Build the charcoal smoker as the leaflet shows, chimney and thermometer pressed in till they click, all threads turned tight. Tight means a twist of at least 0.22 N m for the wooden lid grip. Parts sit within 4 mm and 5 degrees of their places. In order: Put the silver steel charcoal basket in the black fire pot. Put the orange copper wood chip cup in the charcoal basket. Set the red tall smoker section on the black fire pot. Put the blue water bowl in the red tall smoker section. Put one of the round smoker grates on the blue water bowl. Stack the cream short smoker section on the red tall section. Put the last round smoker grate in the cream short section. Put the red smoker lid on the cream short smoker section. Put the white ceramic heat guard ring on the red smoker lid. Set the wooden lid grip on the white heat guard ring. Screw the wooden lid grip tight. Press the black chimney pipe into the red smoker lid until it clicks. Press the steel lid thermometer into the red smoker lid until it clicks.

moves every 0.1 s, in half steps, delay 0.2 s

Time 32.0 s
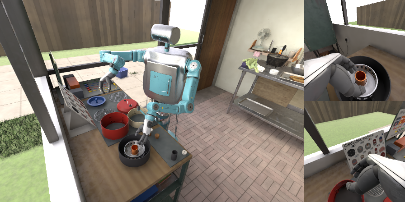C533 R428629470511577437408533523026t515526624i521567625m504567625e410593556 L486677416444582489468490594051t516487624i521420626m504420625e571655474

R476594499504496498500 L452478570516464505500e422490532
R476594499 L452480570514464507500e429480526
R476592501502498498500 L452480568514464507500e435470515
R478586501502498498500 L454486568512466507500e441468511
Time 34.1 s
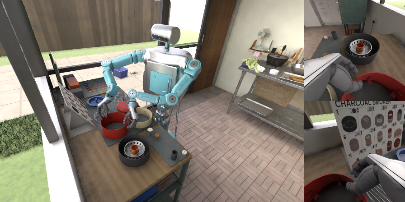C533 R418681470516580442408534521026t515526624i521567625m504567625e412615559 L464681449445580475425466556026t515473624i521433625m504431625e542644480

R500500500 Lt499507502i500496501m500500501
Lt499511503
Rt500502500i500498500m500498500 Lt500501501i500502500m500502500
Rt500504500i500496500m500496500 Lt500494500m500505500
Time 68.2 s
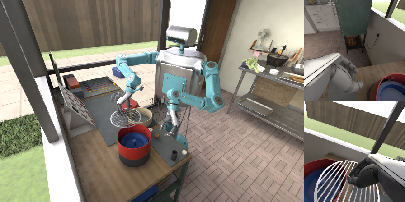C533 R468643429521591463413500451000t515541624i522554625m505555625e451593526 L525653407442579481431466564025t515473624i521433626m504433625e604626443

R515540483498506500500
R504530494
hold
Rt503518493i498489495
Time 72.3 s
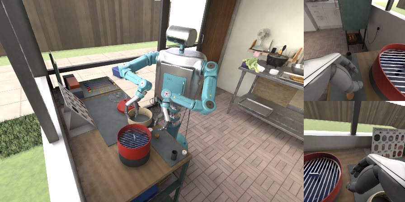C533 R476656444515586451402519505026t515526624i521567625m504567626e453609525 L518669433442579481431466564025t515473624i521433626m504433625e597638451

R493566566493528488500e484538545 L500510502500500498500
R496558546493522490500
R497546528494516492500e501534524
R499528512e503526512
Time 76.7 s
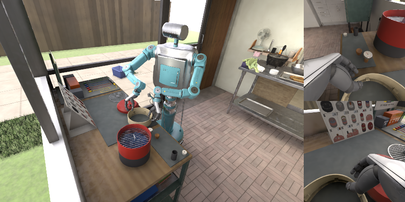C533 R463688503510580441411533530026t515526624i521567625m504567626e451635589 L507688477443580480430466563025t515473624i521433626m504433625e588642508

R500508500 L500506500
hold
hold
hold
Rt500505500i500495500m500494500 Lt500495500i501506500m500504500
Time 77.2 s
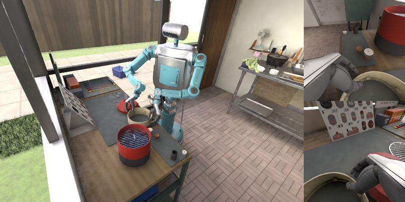C533 R463691503510580441411533530026t515526624i521567625m504567626e452636589 L507691478443579480430466563025t515473624i521433626m504433625e588643509

hold
Rt500505500i500495500m500494500 Li500507499m500504500
Rt500505500i500495500m500494500 Lt500496500i500506499m500504500
Rt500504500i500495500m500494500 Li500505500m500504500
Rt500505500i500494500m500494500 Lt500496500i500504500m500504500
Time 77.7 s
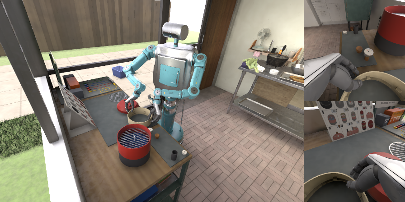C533 R463691503510580441411533530016t515531624i521562625m504561626e452636589 L507691478443579480430466563016t515469624i521439625m504437625e588643509

Rt500505500i500494500m500494500 Lt500496500i500504500m500504500
Rt500503500i500494500m500495500 Lt500496500i500505500m500504500
Rt500502499i499498499m500499499 Lt499500500i500505500m500505500
Rt501508497i499496498m501498498 Lt500501500m500505500
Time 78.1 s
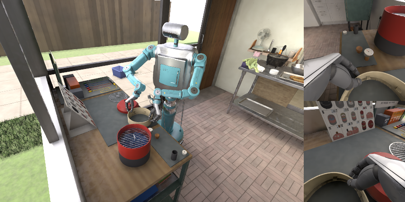C533 R463691503510580441411533530004t515535625i522556626m504554626e452636589 L507691478443579480430466563006t516465624i521445625m504442625e588643509

Rt501514495i499494497m501496497 Li500500499m500505500
Rt502516494i499492496m501495497 Lt500493498i499504498m500500499
Lt501486496i499507498m500500499
Ri500492497m500495498 Lt502482494i499510497m500502498
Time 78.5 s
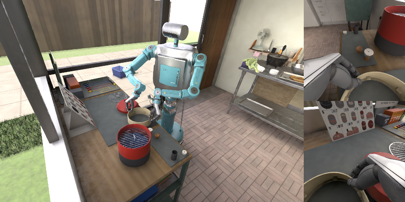C533 R463692503510580441410533530001t515537624i521553625m504553625e452636589 L507691478443580480430466563003t515466625i521448626m504447625e588643509

R500488500m500494498 L500488500m501504498
R500468500t501514495 L500470498i499510496
R498442500 L500444498
R498424500e482468495 L500424498e497472480
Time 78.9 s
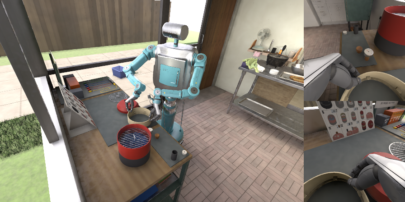C533 R463691503510580441410533530000t515538624i521553625m504553625e452636589 L507691478443580480430466563000t515463624i521449626m504447624e588643509

R496410498e480462491 L496410496e493464476
R496402496e483458489 L494402494e487460475
R494396496e485456487 L494398494e485458477
R494394496e487454485 L494394496500502500500e483454479
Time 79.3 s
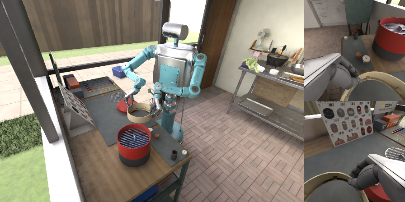C533 R463679503509580441410533530000t515538624i521552625m504553625e449631588 L507679477443579480430466563000t515463624i521449626m505448624e588638505

R494398496e491456484 L496398496e481454483
R494404494500502498500e495456484 L494404494e481454485
R496418494e497462484 L494418494e483454485
R496436496e497470488 L496436494e489452483
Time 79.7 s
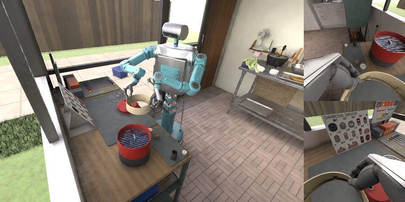C533 R462655502509580441410533530000t515537624i521552625m504552625e446621585 L506654476443580480431466564000t515463624i521449626m505448624e584629501

R496458498e498480494 L496460498e497462488
R498480498 L498482498
L500496500
hold
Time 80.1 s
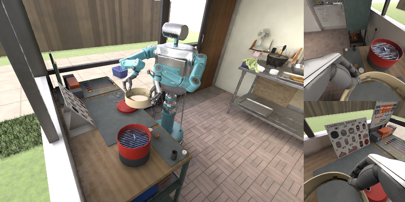C533 R461642501509580441411533531000t515537624i521552625m504553626e446615582 L505641475443580480430466563000t515463624i521449626m505448624e581620498

hold
B501501500
Lt502484494m499502499 B503505498
B508514496
B514524493
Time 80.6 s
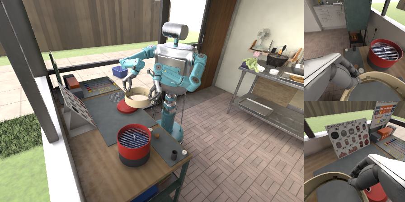C533 R461640501509580441411533531000t515538624i521552625m504553626e446614581 L505640475443580480430466563000t515463624i521449626m505448624e581619498

B520533490
L502500496 B524540488
B528547486
B531552484
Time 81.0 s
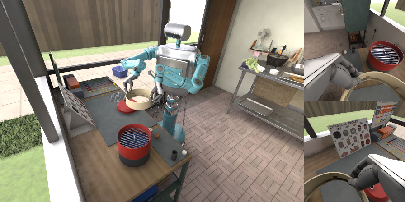C533 R464640494508580441412533533000t515537624i521552625m504553626e451614574 L507640467443580481432466565000t515463624i521449626m504448624e584619488

L502500498502502502500 B533554483
Rt501515495i499494498m500494497 B533555483
B533555483
R500498502 B532552483
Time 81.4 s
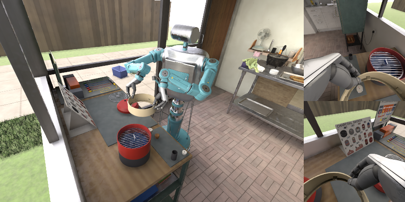C533 R471640475505580441413533537000t515538624i521552625m504553626e462614557 L513640446441580484435466568000t515463624i521449626m504448624e591619464

B529548485
B525543487
B521536489
B517527491
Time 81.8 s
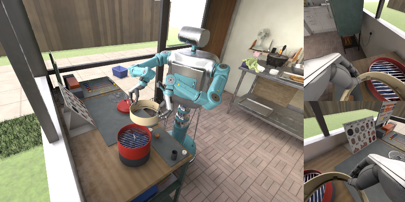C533 R478641456502580441415533542000t515538624i521553625m504553626e472614538 L518641425441579488439466571000t515463624i521449626m504448624e597619439

Lm501501500 B511518494
B505509498
hold
hold
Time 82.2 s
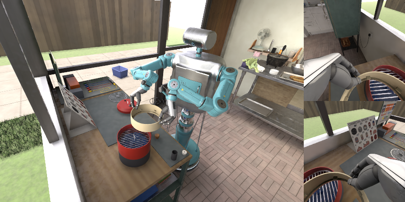C533 R480641445501580441416533544000t515538624i521553625m504553626e477614527 L520641413440579489441465573000t515463624i521449626m504447624e599619425

hold
L500500498500500500500
hold
hold
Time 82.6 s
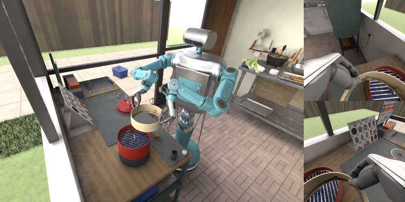C533 R481640445501580440416533544000t515538624i521553625m504553626e478614527 L520640413440579489441466573000t515463624i521449626m505447625e600619424

hold
hold
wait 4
R487500483 L487502483
R470504464 L472504464
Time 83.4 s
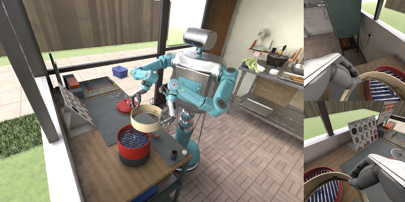C533 R481641445501580440416533544000t515538624i521553625m504553626e478614527 L520640413440580489441466573000t515463624i521449626m505447625e599619424

R457506450498500500500 L459504448
R453506443 L453506441498500502500
R451506441 L453506439
R453506443498500502500 L455506444
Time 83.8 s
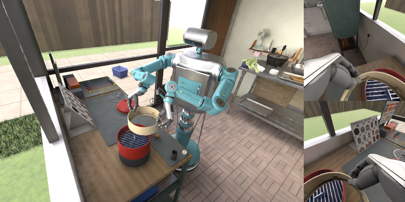C533 R475642439501580440416533544000t515538624i521553625m504553626e479614524 L515641406441580489441466573000t515463624i521449626m505447625e596617425

R458508452e520484467 L461508450
R466510462e517486473 L468510458
R477514475 L479514473
R487516487 L491516485
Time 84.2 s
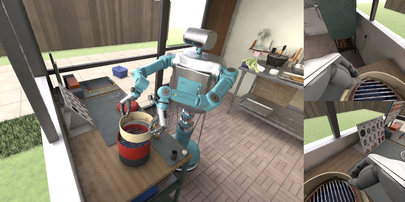C533 R466643427500580440416533544000t515538624i521553625m504553625e484611516 L505643394440580488441466573000t515463624i521449626m505447625e589612430

R494516496 L498518494
R498518500 L500518498
R498518502 L502520498
R500516502 L502518500
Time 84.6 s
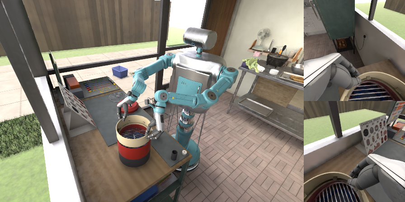C533 R463647423500580440416533543000t515537624i521553625m504552625e486611513 L502647391440579488441466573000t515463624i521449626m505447625e586611432

R500510502
L502502500
hold
hold
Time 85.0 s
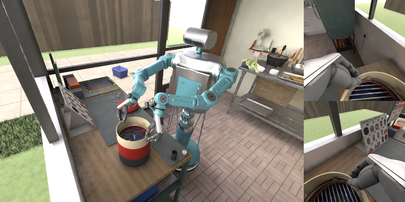C533 R463650423500580440416533543000t515537624i521552625m504552625e487613513 L502650391440579488441466573000t516463624i521449626m505447625e586613433

R500502502500504500500t500508498i500497499m500497498 L502502498500504500500t501492498i499505498
R500502502500508500500t499500500i500501500m500500501 L502502498500508500500t499500500i500501500m500500501
R500502502500510500500t500499500m500501500 L502502498500510500500t500501500i500499500m500499500
R500498500500508500500t500499499i500502500m500502500 L500498498500510500500t500501500i500498500m500498500
R500476504500506500500t500499499i500503500m500503499 L500478500t500501500i500495501m500497500
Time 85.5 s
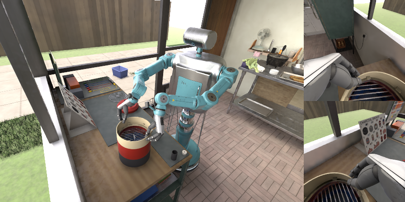C533 R463650423498580440417532546002t515536625i521552625m504552625e487613512 L502650390440579489443466575001t515465625i521449626m505448625e587613432

R499454512500504500500t500499499i500504500m500504500 L502456504502504502500t500501499i500495500m500496500e509478486
R494456544502506502500t500493500i500510500m500511500 L514442509501510510500t500507499i500484499m500491500
R486472577502510504500t500491500i500511500m500512500e455498556 L529444514501518518500t500510499i500481499m500488500
R481490599504512504500t500494500e450510574 L545460520503522520500t500507500i501484499
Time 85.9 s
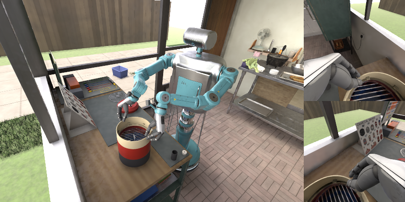C533 R462646424495580440420532550007t515534624i521556625m504556625e487611512 L503646391439579493447466577006t515467625i521448626m505444625e588612430

R480502607506514504500t500498500e454512580 L557480527503522520500t500502501i500494500
R480510611506514504500 L563510529503524522500m500498500
R480512611506514504500 L561538529503526524500t500499500
R482516611506514504500i500501500 L553558525505526524500i500501500
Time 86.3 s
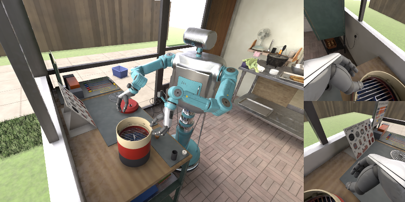C533 R459642443487581442423528557026t515526624i521566625m504567625e477612526 L511637395428570502463459583029t515476624i521430626m505433625e604616421

R480518611506516504500 L543566520505524522500e600552503
R478522611506516502500 L531560514505520520500
R480524609506514502500 L520548507503516514500
R480526609506514504500e491496592 L508528502502508508500
